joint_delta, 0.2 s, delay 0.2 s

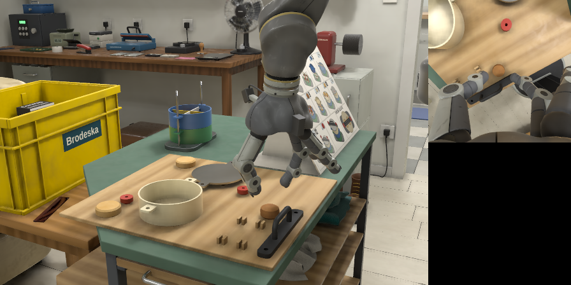R joints -70 36 -25 126 5 25 155, 381 283 83, 13 -12 -98, -53 -85 3, 46, tips 0 -36 176, 30 125 157, 0 33 178, -30 125 157. Torso joints 759. Base. Camera 59 1044 415, 48 -83 -30, -87 -50 -2

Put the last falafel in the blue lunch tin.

R507541511496559458480501t500500500i500500500m500500500r500500500 B500500500
